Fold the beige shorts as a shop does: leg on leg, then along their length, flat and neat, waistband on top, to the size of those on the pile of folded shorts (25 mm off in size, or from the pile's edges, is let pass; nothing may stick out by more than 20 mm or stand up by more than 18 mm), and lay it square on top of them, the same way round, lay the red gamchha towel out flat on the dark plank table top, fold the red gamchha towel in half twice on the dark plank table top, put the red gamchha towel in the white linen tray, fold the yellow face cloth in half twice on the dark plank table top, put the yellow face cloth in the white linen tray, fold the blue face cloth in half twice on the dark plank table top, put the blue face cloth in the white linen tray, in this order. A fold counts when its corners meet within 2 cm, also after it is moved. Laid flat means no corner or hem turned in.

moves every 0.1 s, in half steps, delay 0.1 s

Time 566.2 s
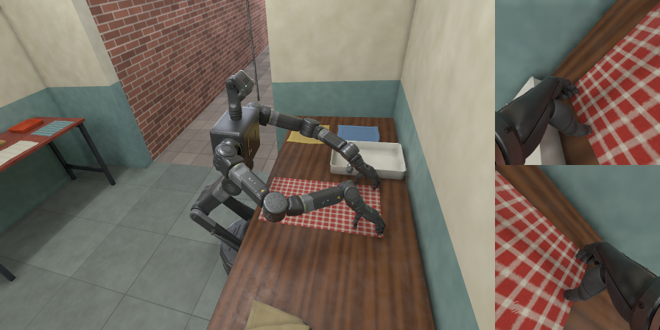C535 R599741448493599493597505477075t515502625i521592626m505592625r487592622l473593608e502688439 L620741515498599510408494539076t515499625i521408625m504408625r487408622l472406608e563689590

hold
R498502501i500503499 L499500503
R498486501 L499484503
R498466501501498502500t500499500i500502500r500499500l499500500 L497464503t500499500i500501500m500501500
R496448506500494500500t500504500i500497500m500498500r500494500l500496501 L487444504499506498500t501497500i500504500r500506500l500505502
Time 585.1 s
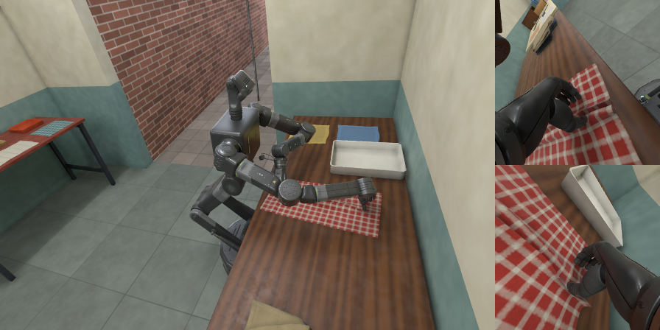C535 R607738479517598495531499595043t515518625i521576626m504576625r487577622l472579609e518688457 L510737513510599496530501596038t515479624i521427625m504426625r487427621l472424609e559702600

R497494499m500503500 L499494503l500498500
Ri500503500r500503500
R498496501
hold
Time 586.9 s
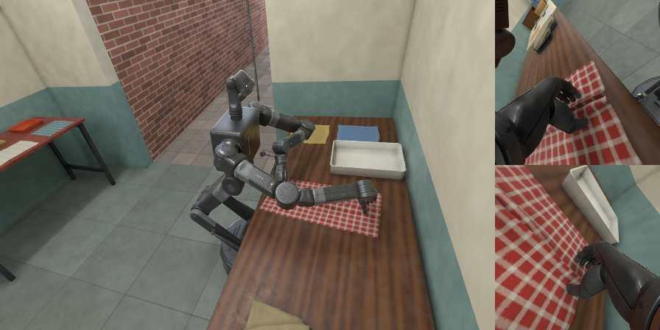C535 R605735472519598495532499595051t515514624i521580626m504580625r487580622l472582609e515687452 L512736519510599496530501595044t515483624i521424625m504424625r487423621l472421609e559701607

R499526503 L499522503
R498520501 L498516501
R498512501 L498508501
L498504501
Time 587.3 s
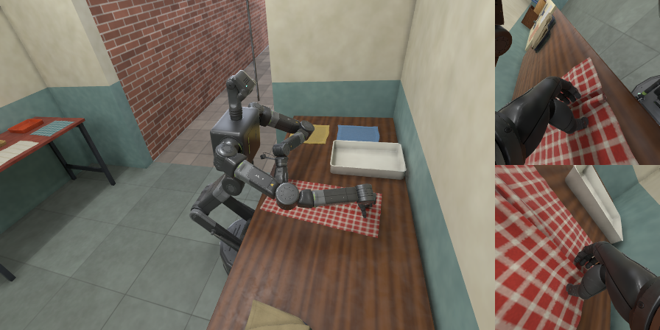C535 R605741472519598495532499595051t515514624i521580626m504580625r487580622l472582609e515689453 L512741519510599496530501596044t515483624i521424625m504424625r487423621l472421609e558703608

R499498503
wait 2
R498498501
R498500501 L499500503
R498504501 L499502503
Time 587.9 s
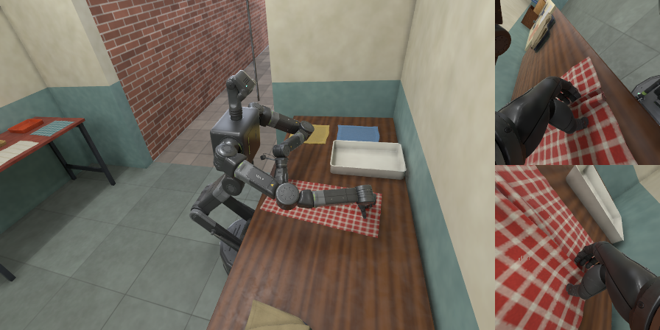C535 R605741472519598495532499595051t515514624i521580626m504580625r487580622l472582609e515689454 L512741519510599496530501595044t515483624i521424625m504424625r487423621l472421609e558703608

R501506502
hold
L500502500
hold
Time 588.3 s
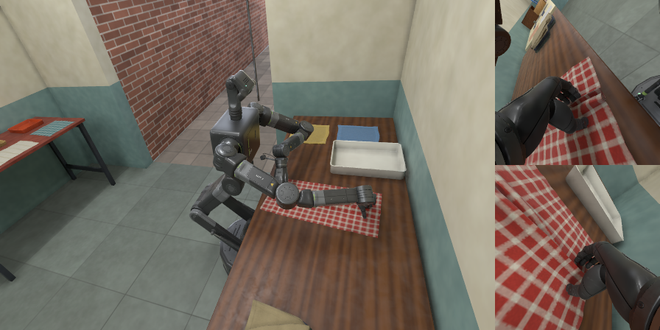C535 R605741472519598495532498595051t515514624i521579625m504580625r487580622l472582609e516689454 L511742519510599496530501595044t515483624i521424625m504424625r487423621l472421609e558704609

L500504500
hold
Ri500502500 L501502502t499500500i501499500
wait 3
R498504501t500497500i499505500m500503500r500503500l500503500 L498502501t499503500i500495501m500496500r500497500l500497500
R499504503 L497502497t499504500i500494501l500496500
R499504504t500496500i500506500r500503500l500503500 L496502495t499504500
R500504506t500493500i500507500m500503500r500504500l500503500 L498502492t500505500i500491500m500496500r500495500l500495500
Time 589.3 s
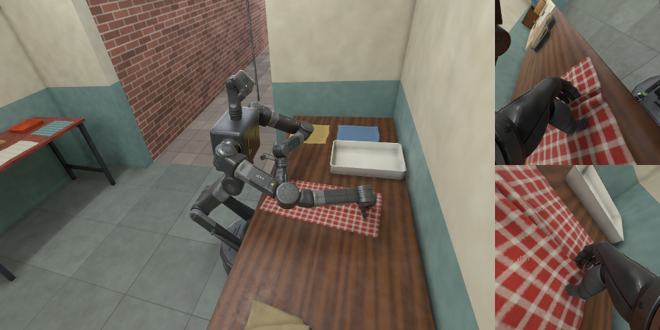C535 R605742472519598495532499595055t515513624i520582625m504582625r487582622l472585609e516689454 L511742519509599496530501595049t515485624i521422626m504420625r487421621l472418609e558704608

R500504506r500503500 L498502492t501502500i500493500m500498500r500497500l500498500
R500504506t500492500i501507500m500505500r500505500l501501500 L497502490t501506500i500488499m500494500r500493500l501497500
R500504506m500503500r500503500l500503500 L497502490t500503500i500493499m500497500r500497500l500498500
R500504506t501491499i501507500m500505500r500505500l500503499 L495502491t500508500i500489499m500493500r500493500l501496500
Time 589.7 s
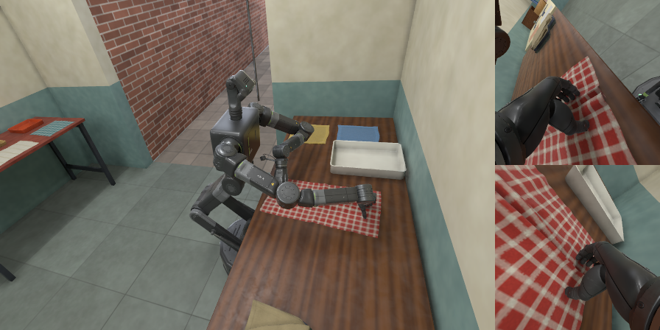C535 R606742474519598495532499595066t515507624i520589625m504586625r487587622l472588609e516689455 L511742517509599496530501595059t515490624i521414626m504417625r487416622l472414609e558704606

R500502506t501493499m500504500l500503499 L496502493t500508500i500496500m500494500
Rl500503499 Lt500507500i500500501l500497499
R497502505 Li500504501l499497499
Rt500506501i500498500m500498500r500495500l500497501
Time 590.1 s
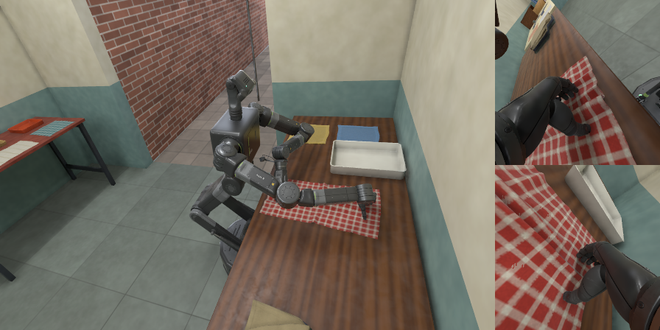C535 R606742474519598495532499595080t515498624i521595625m504591625r487591622l472592608e516690455 L510742515510599496530501595075t515498624i521406625m504409625r487409622l473410609e557704604

Rt500512502i500494501m500497500 Lt501499500i500501500m500501500r500502500l500500501
Rt500517501i500492501m500496500 Lt501491501i500504501m500503500r500504500l500503501
Lt501483501i500508501m500505500
Rt501508500m500498500r500498500l500498500 Lt501480500i500510501m500505500
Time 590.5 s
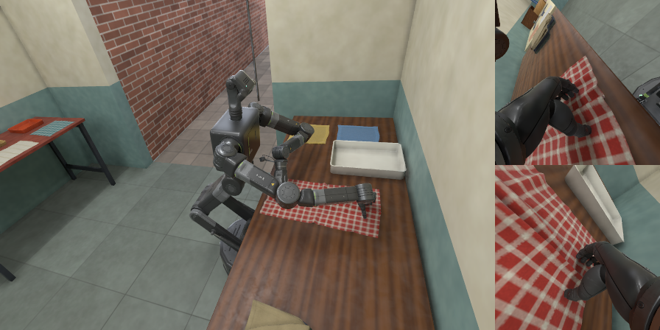C535 R606742475519598495532499595069t514506625i521591626m504588625r487587622l472589609e516690455 L510742515510599496530501595075t515498625i521406626m504410625r487411622l472410609e557704604

Ri500495500m500496500r500496500l500495500 Lt501486499r500502500l500500499
Rt501501500r500495500l500495500 Lt501493499i500505499m500503499r500504500l500502499
Rt501500500r500496500 Li500506499m500505499r500508500l500506499
Rm500498500r500497500l500497500 Lm500505500r500508500l499507499
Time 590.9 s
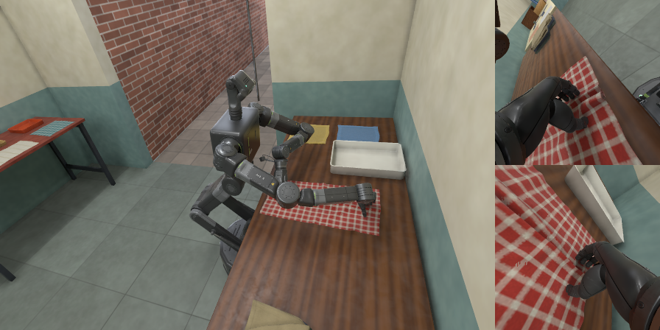C535 R606741475519598495532499595058t514512625i520587626m504584625r487583622l473584609e516690455 L510742515510599496530501595052t515482624i521414626m504415625r487414622l473414610e557704604

Rt501499500r500497500 Lt500501500i500504500m500505501r500507500l499505500
Lm500504500r500505500l500504500
Li500503500
R499504503t501497500i501500500m500502500r500502500l500502500 L499502498t500504500i501500500m500498500r500498500l500498500
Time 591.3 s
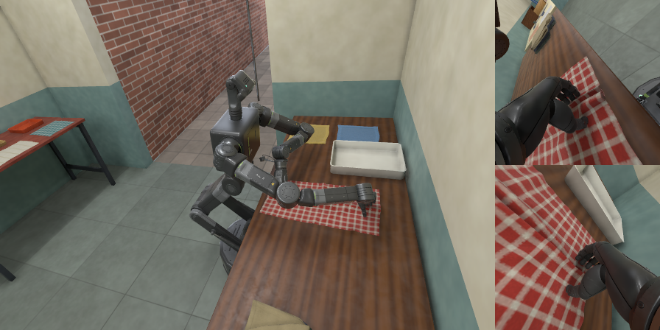C535 R606741475519598495532499595058t514512625i520587626m504582626r487579622l473581609e516690455 L510742515509599496530501595047t515482624i521418625m504421625r487424622l472422609e557704604

R499504504i501499500r500504500l500504500 L499502496t500503500i500502500m500499500
R500504506t501491500i501504500m500508500r500512500l500510499 L498502492t500509500i500496500m500493500r500490500l500490500
R501504508t500497500i501500500m500502500r500506500l500503500 L498502492t500503500i500500501m500498500r500496500l500494500
R501504510t500492500i500506500m500506500r500508500l500506499 L497502490t500508500i500493500m500494500r500493500l500493500
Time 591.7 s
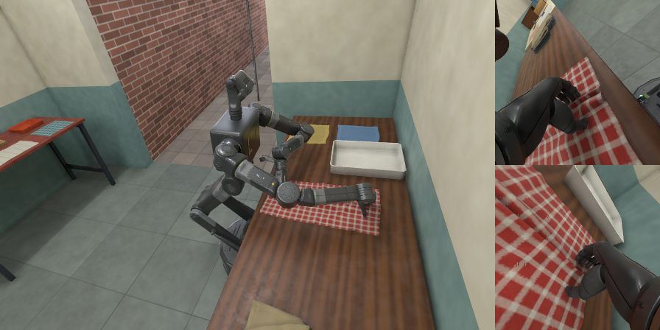C535 R606741475519598495532499595063t515508625i521586626m504586626r487585622l472587609e516690456 L510742515509599496530501595051t515486624i521420625m504419625r487420622l472418610e557704603

R501504510t500495500m500502500r500503500l500501500 L497502490t500502500i501496500m500499500r500499500l500498500
R501504510t501490499i500512499m500508500r500507500l500505498 L495502491t500506500i501490499m500494500r500494500l501499500
R501504508t501485498i501516498m500511500r500510500l500510496 L495502491t500510500i501485499m500490500r500490500l500493498
R500502506500500500500t501482497i501515498m500513500r500512500l500511495 Lt500516500i500482499m500486500r500485500l500489495
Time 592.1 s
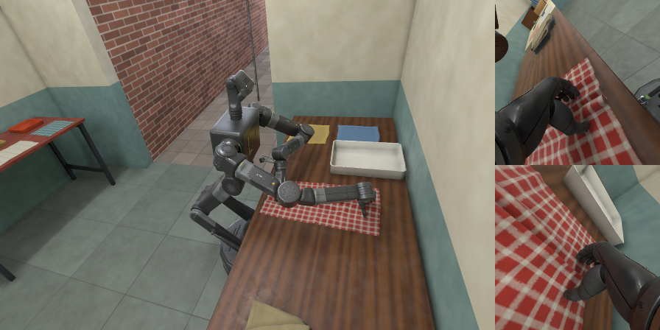C535 R607742477519598495532499595077t515501625i520593626m504591626r487592622l472591608e517690456 L510742513509599496530501595062t515492624i521415625m504415625r487414622l472412609e557705601

Rt501486496i501510498 Lt500519498i500481497m500484500r500484500l500488495
R498500501 Lt501518496i500491499m500488500l500490495
Rt500499500 Lt501513495i500498500m500493500r500494500
Rt500513505i499494502m500498500r500496500l500497502 Lt500505498m500496500
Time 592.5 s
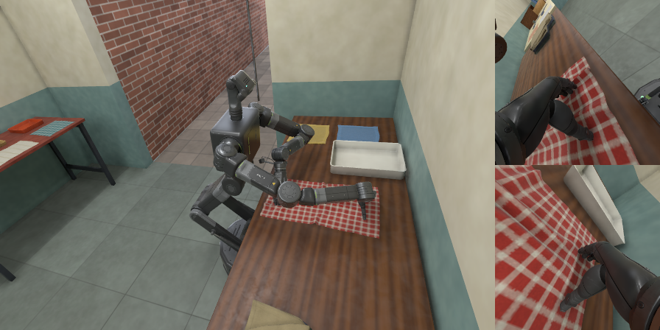C535 R607742478519598495532498595096t516482620i521608623m504604626r487604622l472602603e517690457 L509742512510599496530501595096t515512623i521392623m504396625r487395622l472398603e557705600

Rt500521506i499490503m500495500r500495500 Lt500497502
Rt500503501i500499500m500501499r500501500l500501500 Lt500495503m501498500
Rt500506502i500498501m500498500r500498500l500499501 Lt500496502m501500500
Rt501508502i500498501m500497500r500496500l500497501 Lm500501500
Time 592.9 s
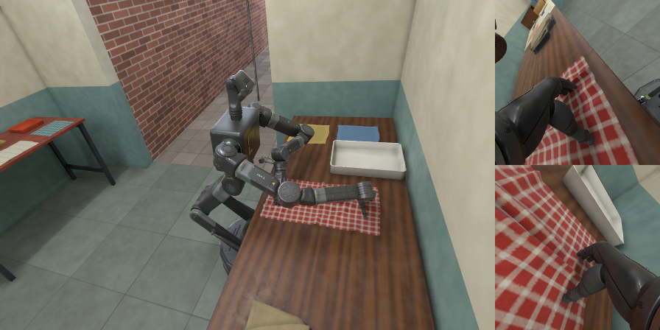C535 R607742478519598495532498595091t515495625i520599626m504601625r487601622l472600605e517690457 L509742512510599496530501595096t515515622i521394624m504393625r487393622l472397603e557705600

Rt501506501i500498500m500497500
Rt501503501i500499500
Rt501500500r500499500
Rt501499500i501503499r500499500l499503499
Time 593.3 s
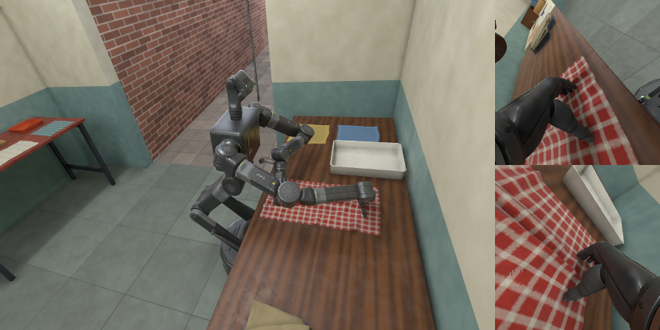C535 R607742478519598495532498595086t514497625i520597627m504599625r487597622l473594607e517690457 L509742512510599496530501595096t515513623i521394624m504393625r487393622l472397603e557705600

R498502501t501498500 L500496500m500501500
R498498501i501504499m500501500 L500492500
R498492501t501498500 L498486501500502500500
R498484501 L498482501
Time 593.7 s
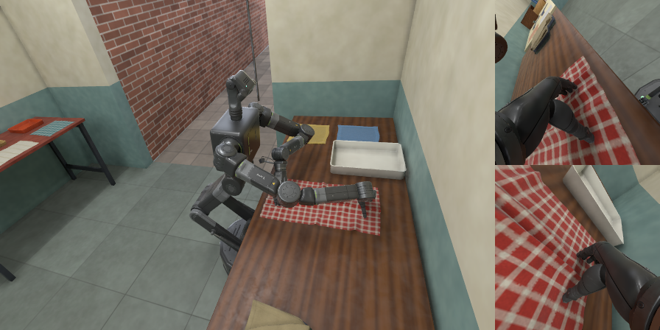C535 R607741478519598495532498595088t515495625i521597627m504600625r487596622l472596606e517690457 L510741512510599496530501595096t515513623i521394624m504394625r487393622l472397603e557705600

R498480501i500503499 L499482503
R498480501501500502500t500495499i500505499m500504500r500508500l500506497 L499484503
hold
R499492503 L498494501
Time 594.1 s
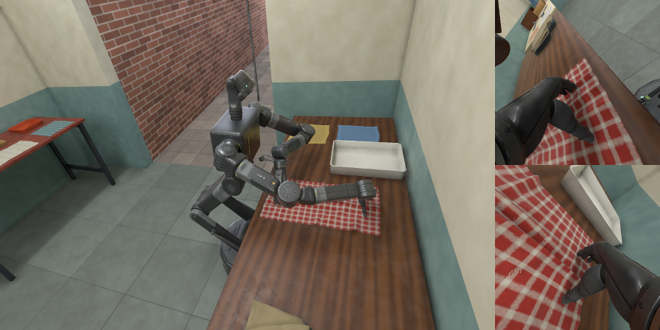C535 R607738477518598496532498595095t515492624i521601626m504602625r487601622l472600605e517689456 L510738512510599496530501595096t515513623i521394624m504394625r487393622l472397603e558703599

hold
Rt500502501i500498501m500498500r500499500l500499501 Lt500498501i500502501m500502500r500502500l499500500
R499498503r500498500 Lt500496501i500504501m500501500r500503500
Rt500503501i500497500r500499500 L499498503t500499500i500505501m500501500r500501500l500501501
R499496504t500503501i500499500r500496500l500498501 Lt500496501r500504500l500501501
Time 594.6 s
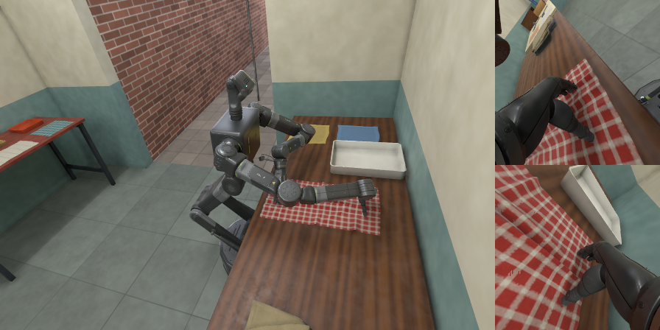C535 R607738477518598496532498595096t515491624i521602626m504602625r487603622l472601604e518688456 L510738512510599496530501595096t515511623i521396625m504395625r487395622l472398604e558703599

R500494506t500511502i500496501m500497500r500494500l500496502 L499496503t500490503i500505502m500504501r500507500l500503502
R499492509t500502500i500497500m500496500r500498500l500499500 L499494503t500498501i500502500m500501500r500500499l500501500
R499492509t500501499i500496500m500495500r500496500l500499501 L499494503t500497500i500504500m500506500r500502500l500503501
R500492506t500499499m500495500r500496500 L499494503i500502499m500504500r500504500l500501500
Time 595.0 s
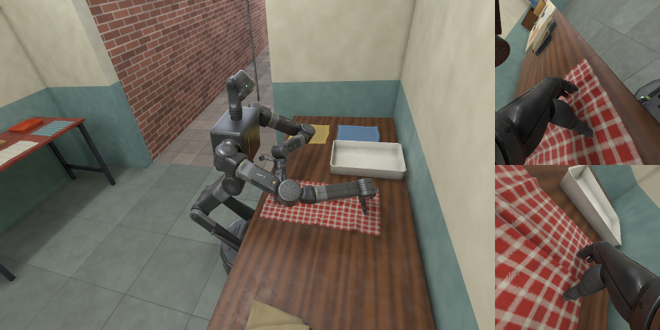C535 R607738478518598496532498595084t515499626i521597626m504599625r487598622l472598606e518688457 L510738512510599496531501595090t516504625i521401626m504397626r487400622l472401605e558703599

R500494506t500502499i500497499m500495500l500496502 Lt500497499i500503498m500505500l500503502
R500494506t500503500m500495500r500496500l500494503 L499496503t499497500m500505500r500504500l500505503
R498494507t500504500i500496500m500495500r500496500l500494503 L499496503t499496500i500502498m500506500r500504500l500506503
R498492507t500504500i500494500m500495500r500496500l500498501 L499494503t500496500r500504500l500502501
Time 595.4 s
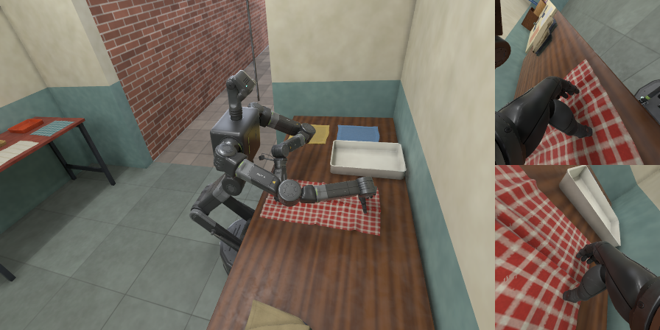C535 R608737479518598496532498595079t515500625i521593625m504593625r487594622l472595607e518688457 L510737512509599496531501595081t515502625i521408626m504403625r487404622l472404607e558702599

R500492506t500504500m500495500r500496500l500497501 Lt500495500i500504500m500506500r500506500l500503501
R500492506t500504500i500495500m500495500r500496500l500495501 L499496503t500496500l501504501
R500494506t500504500i500495500m500495500r500496500l500494501 L499496503500498500500t500496500i500504500m500505500r500505500
R500494506t500504500r500495500l500496500 L499494503t500497500i500504500m500505500r500505500l500505500
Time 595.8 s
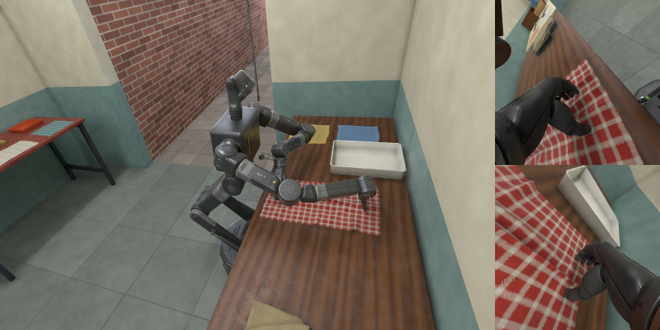C535 R608736480518598496532498595068t515504625i521587625m504587625r487588622l472589609e518687457 L509736512509599496531501595070t515496625i521411626m504410626r487411622l472410609e558702599

R499494504t500504500 Lt500497500i500504500m500505500r500505500
Rt500504500 Lt500497500i500504500m500504500
Rt500506500i500496500m500498500 Lt500497500i500502500
Rt499500500i500499500m500499500 Lt500500499i500500499
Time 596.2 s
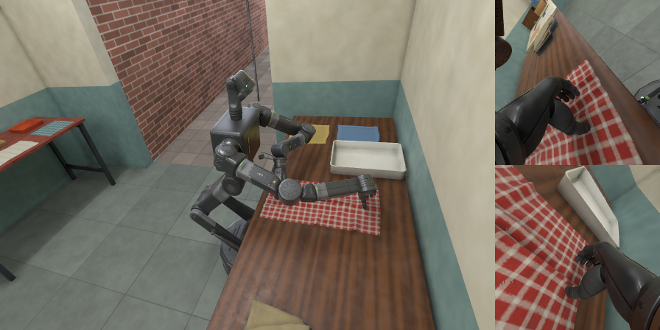C535 R608735481518598496532498595059t515509625i521583625m504583625r488584622l472585609e518687457 L510736512509599496530501596061t515493625i521416626m504416626r487416622l472415609e558702599

Rt499500500i500501500 Lt500492500i500504500m500503500
Rt500499500 Lt500498500i500501500m500500499
Li500499500m500499500
Li500498500
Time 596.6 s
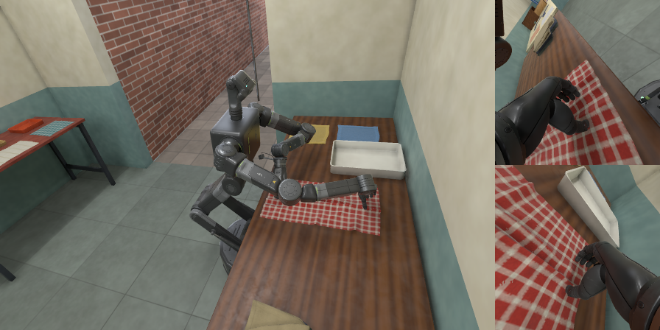C535 R608735481518598496532498595057t515511625i521583625m504582625r488584622l472585609e518687457 L510736512509599496530501595054t515488624i521419625m504419625r487417622l472415609e558702599

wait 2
R499502503 L499502503
R499506503499500498500 L499506503
R497512503 L499512503
R497514503 L499514503
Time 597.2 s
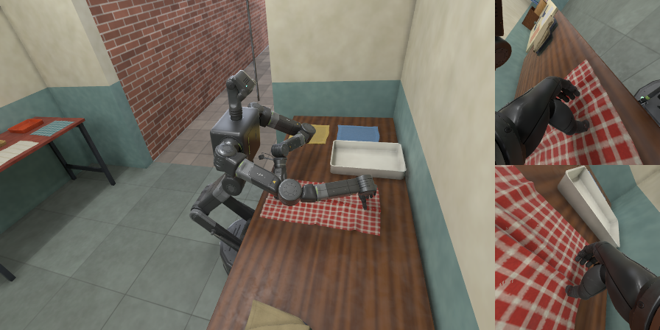C535 R608736481518598496532498595057t515511625i521583625m504582625r488584622l472585609e518688457 L509736512509599496530501595057t515489624i521417625m504417626r487417622l472415609e558702599

R499518503 L499516503497500499500
R499518503 L499516503
R499514503 L498514501
R499508503 L498510501
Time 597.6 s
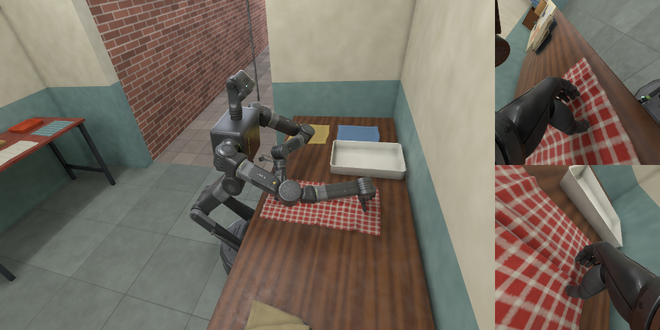C535 R608740481519598495532498595057t515511625i521583625m504582625r488584622l472585609e518689458 L510740513510599495530501595057t515489624i521417625m504417626r487417622l472415609e557704601

R498504501
hold
R498498501
hold
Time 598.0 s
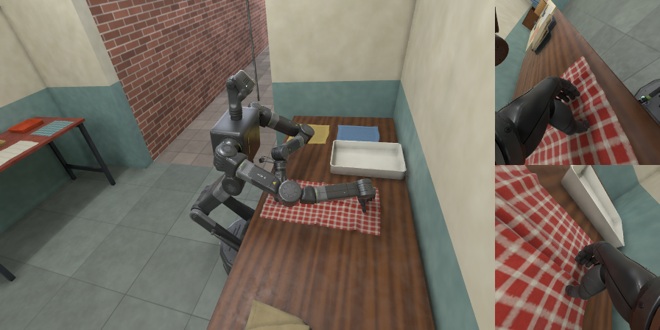C535 R608741481519598495532498595057t515511625i521583625m504582625r488584622l472585609e518690458 L510741512510599495530502595057t515489624i521417625m504417626r487417622l472415609e557705601

hold
R499498503 L498500501
R499500503
R499504503 L498502501
R498506501 L499502503
R500506500
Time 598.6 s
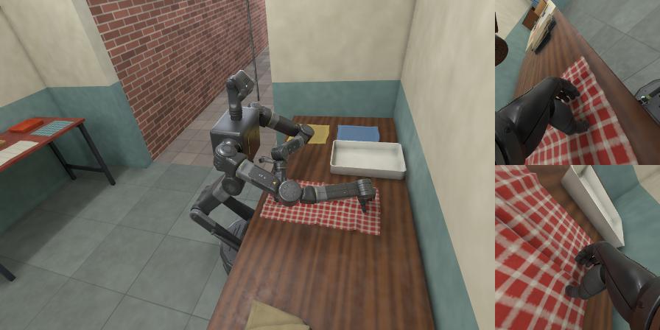C535 R608741481519598495532498595057t515510625i521583625m504582625r488584622l472585609e518690459 L509742512510599495530502595057t515489624i521417625m504417626r487417622l472415609e557705601

L501504502
hold
hold
R497506499500500500500 Lt501500500
hold
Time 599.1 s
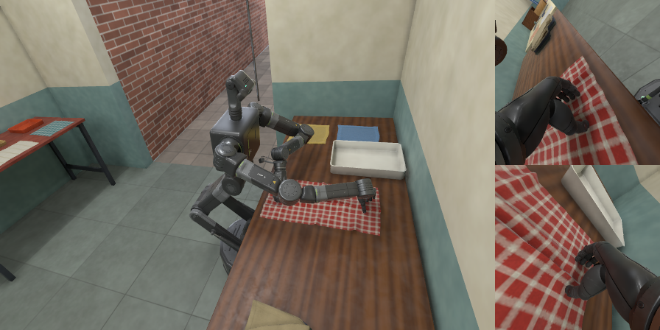C535 R608742481519598495532499595058t515510625i521583625m504582625r488584622l472585609e519690459 L509742512510599495530502595057t514489624i521417625m504417626r487417622l472415609e557705601

Rt499501499
hold
Ri501499500
hold
Lt501500500
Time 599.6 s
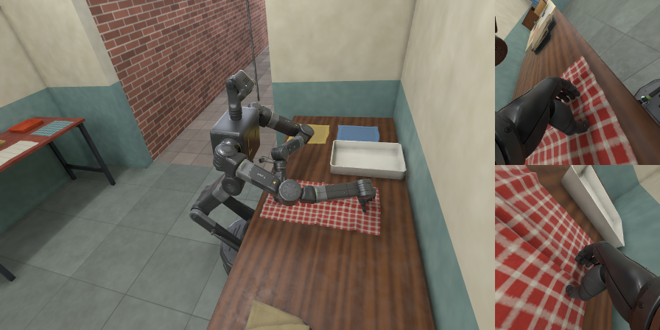C535 R608742481519598496532498595057t515511624i521583625m504582625r488584622l472585609e518690459 L509742512510599495530502595057t515489624i521417625m504417626r487417622l472415609e557705601

Rt500503501i500497501m500498500r500497500l500498500 Lt501497500i500503500m500503500r500503500l500502500
R497504497t501508500i500496500r500493500l500494500 L501504504t501491500i500505500r500506500l500506500
R496506495t501517499i500491500m500496500 L502502506t501480498i500510499m500505499
R495506491500500500500t502528495i500484498m500493499l500496500 L502504508t502468494i500516498m500508498r500504500l500504500
R495506491t503533490i500479496m500489497r500496500l500496500 L501504508t503465490i500519497m500511498r500505500l500504500
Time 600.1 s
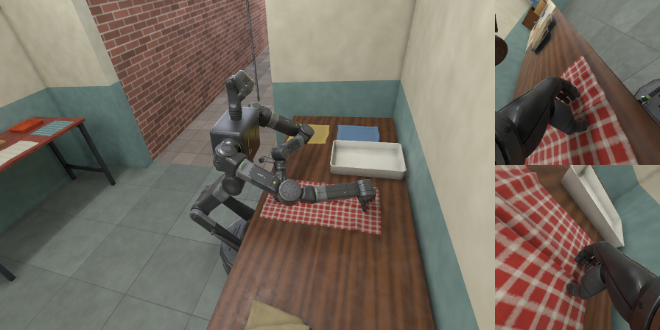C535 R608742481519598496532498595048t515518624i521581625m504580625r488578622l473580609e518690459 L510742513510599495530501595047t515483624i521422625m504420625r487422622l472420609e557705602

R494506489500500500500t502523492i500481496m500489497r500493500l500493500 L501502508t502479493i500515497m500511498r500508500l500508500
R495504491t500506499i500491499m500492500r500491500l500491500 L501502508t500497500i500507499m500508500r500510500l500509500
R495502491t499493504i500499501r500492500l500492500 L501500508t498527508i500488503m500497502r500501500l500500501
R493504492t499491505i500500501r500494500l500494500 L501500508t498524508i500487504m500497502r500499500l500499500
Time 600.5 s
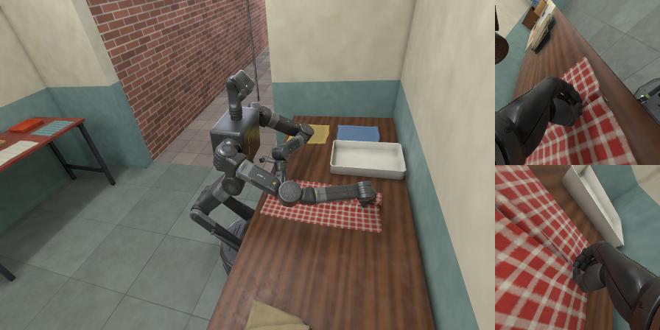C535 R608742480520598497532497595003t517547616i521562623m504567623r488570622l472572609e518690458 L510742514510599495530502595000t517452617i521440622m504433623r487430622l472428609e557705604

R495506491t499490504i500502501m500500501r500498500l500498500 L501502508i500487503r500499500
R495508491t499487504i500504502m500502501r500502500l500502500 L502506508t499511502i500490502
Rt499486503i500506502m500504501r500505500l500505500 Lt499512502i501491502
Rt499487503 Lt499510502i501492502
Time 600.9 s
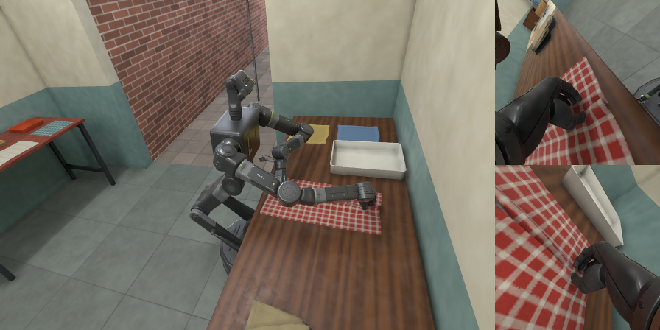C535 R608742479520598497531497595015t515536622i521564624m504567625r488566622l472568609e518690458 L510742515510599495530502595025t515471623i520431625m504430625r487430622l472427609e557705605

Rt500488502i500506501 Lt500509501
Rt501489502i500506501 Lt500507501
Rt501489502i501505501
Ri501504501 Lt501504501
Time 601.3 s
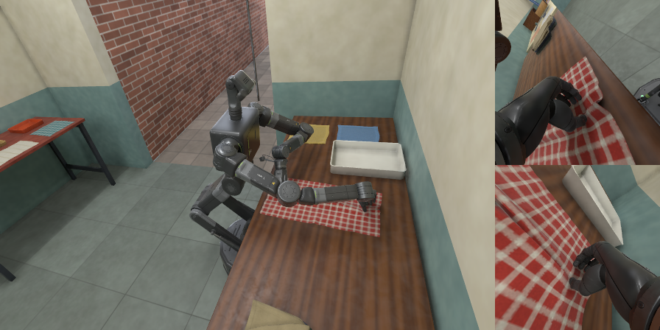C535 R608742479520598496531497595027t514527624i521569625m504570625r488570622l472572609e517690458 L510741516510599494530503595033t514478624i521429626m504430625r487430622l472427609e557705605

Rt502491501
Lt502503500i501496500
Rt503492501 Lt502502500
Li500497500
Rt503494501 Li500498500l500501500
Lt501494499i500504499m500501499r500505500l500505500
R497508497i500502500 Lt502488498i500507499m500503500
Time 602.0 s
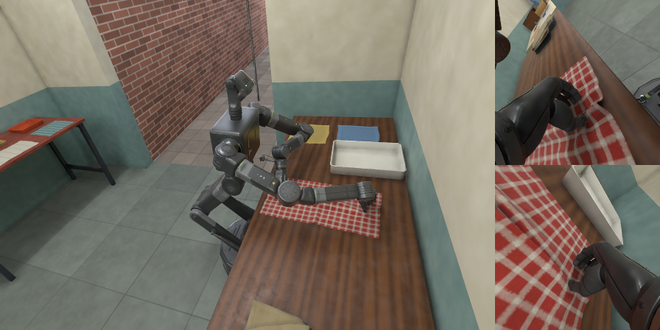C535 R608741479520598496531497595032t514523624i521570626m504570625r488570622l472572609e518690458 L510742516510599495530502595034t514478624i521428626m504430625r487430622l472428609e557705605

R497502497499500503500t503494501 Lt502482496i499510498m500504499
R497496497t504495501 Lt502485496i500509498m500504499l500502500
R497488499499500503500 L501506502502500499500t500495499i500506499r500502500l500503500
R496486501499500503500i500499500 Lt500503502i500501501m500501501r500503500l500503500
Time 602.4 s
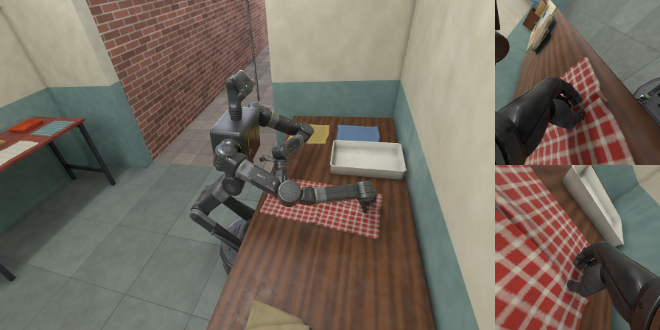C535 R608741478519598496531498595035t516521625i521572626m504570625r488570622l472572609e518690458 L510742515510599495530502595012t516462621i521436624m504434624r487435622l472432609e557705605

R496484501t499501500r500501500l500501500 Lt499506502i500499501r500503500l500503500
R498488501t498504499 Lt499506502r500503500l500503500
R499488498t498503499m500501500r500501500l500502500 Li500499501m500501500r500503500
R497492499t498502499l500501500 Lt500506502l501502500
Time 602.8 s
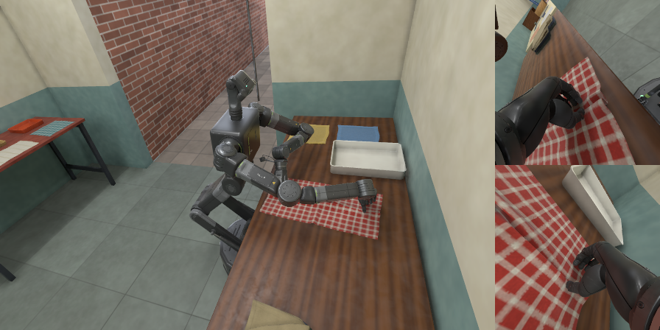C535 R607739478518598495531499595035t517520625i521571626m504570625r487571622l472573609e518689457 L510742515510599495530502595012t516464622i521438624m504435625r487439622l472436609e557705605

R497492497t499499500i500502500m500503500r500502500l500502500 Li500498501
R494494496
R496494495t500498500i500503500m500503500r500503500l500503500 Ll500501500
R494496494t500498500m500502500r500503500 Lt500506502
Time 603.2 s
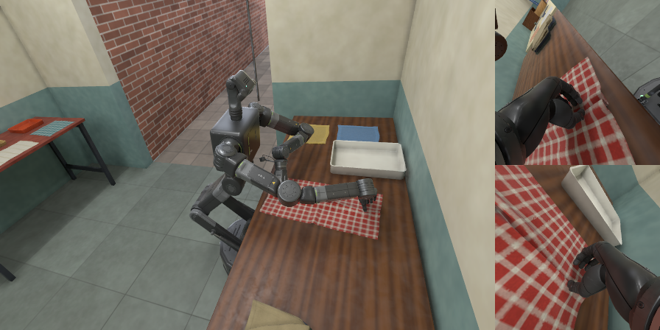C535 R607738477518598495531499595036t515521624i521572626m504572625r487573622l472575609e518688456 L510742515510599495530502595013t515465622i521438624m504436625r487441622l473438609e557705605

R496496493t500498500i500502500m500502500l500502500
R496496493t500498500i500502500m500502500r500502500l500502500
R497496497 Lr500501500
hold
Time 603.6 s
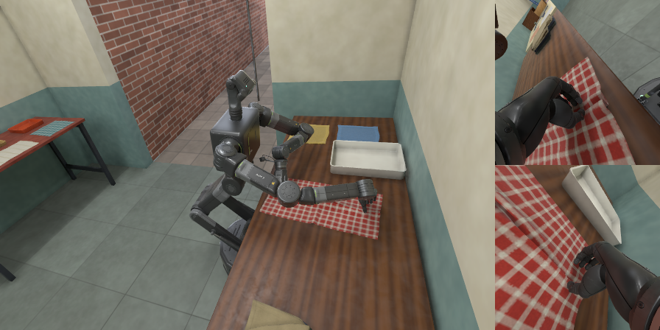C535 R606737476518598495531499595041t515519624i521575626m504575625r487576622l472577609e517688456 L510742515510599495530502595013t515465623i521438624m504436625r487441622l473439609e557705605

hold
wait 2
R497498499t500499500 L499502504
R497496497i500501500m500501500r500501500l500501500 L499498504
R496494495 L501490504502500499500
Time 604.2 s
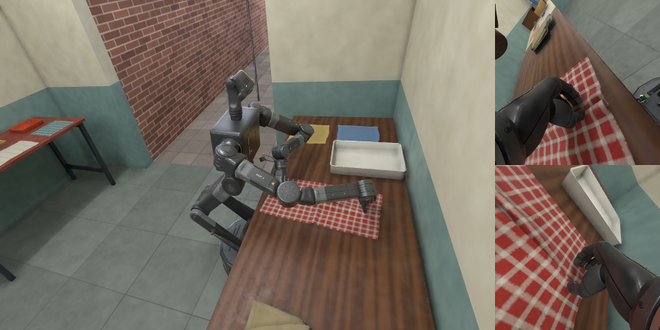C535 R606737475518598495531499595043t515518624i521576626m504576625r487576622l472578609e517688455 L510742515510599495530502595014t515466623i521437625m504436625r488442622l473439609e557705605

R496492495499502498500 L501484502
R496494495 L498482501m500501500
R497496497 L498486501t500503500i500497500m500497500r500491500l500491500
L498490501t500506500i500494500m500494500l500490500
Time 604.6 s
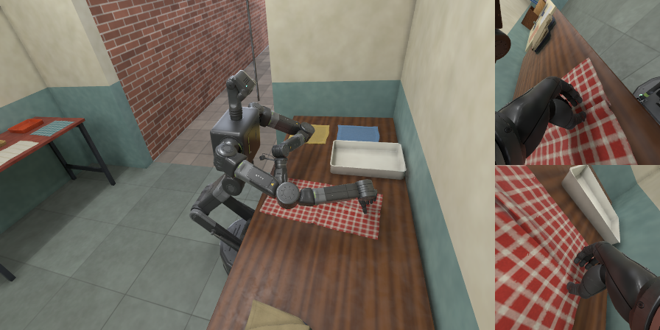C535 R606737474519598495532499595044t515518624i521576626m504577625r487577622l472579609e516688454 L511739516510599496530501595019t515471624i521436625m504436625r487441622l473439609e558704604

L499492503t500503500i500497500m500497500l500493500
L499494504t500504500i500496500m500496500r500494500l500495500
L500494506
L502496506t500504500i500497500m500496500r500495500l500496500
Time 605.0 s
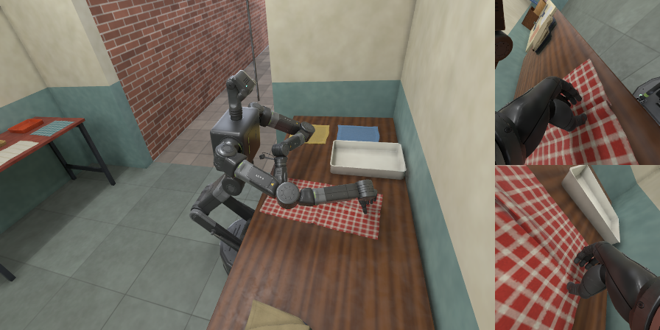C535 R606736474519598495532499595044t515518624i521576626m504577625r487577622l472579609e516688454 L511738516510599496530501595030t515476624i521430625m504431625r487431622l472428609e558703604

L500496506i500498500
L501496508t500503500i500497500m500497500r500497500l500497500
L501496510t500503500i500497500r500498500l500497500
L503498510t500503500i500497500m500497500r500497500l500497500
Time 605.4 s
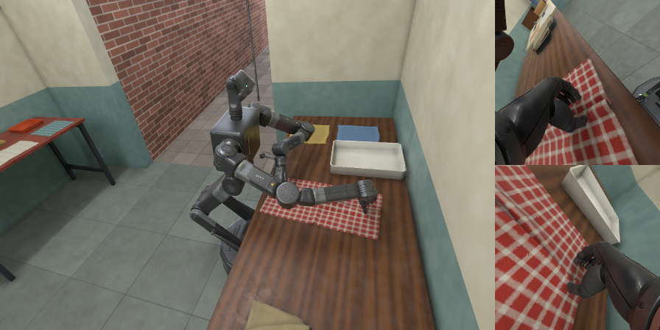C535 R606736474519598495532499595044t515518624i521576626m504577625r487577622l472579609e516688454 L511738517510599496530501595037t515479624i521427625m504427625r487426622l472425609e558702605

L501498510t500503500i500497500l500497500
L501498508m500498500r500498500
L500498506
L499498504
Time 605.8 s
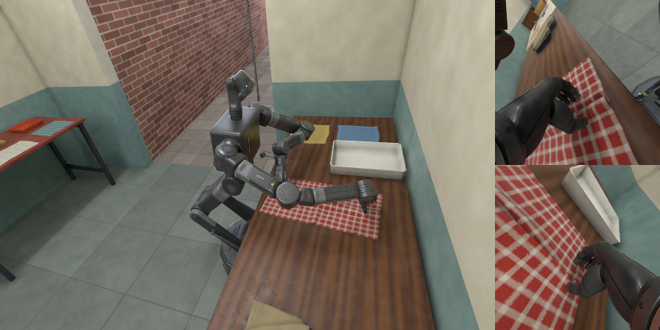C535 R606736474519598495532499595044t515518624i521576626m504577625r487577622l472579609e516688454 L512737519510599496530501595043t515482624i521424625m504424625r487424622l472421609e559702607

hold
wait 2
R496504501 L498504501
R496510501 L498510501
R496514501500498500500 L498514501
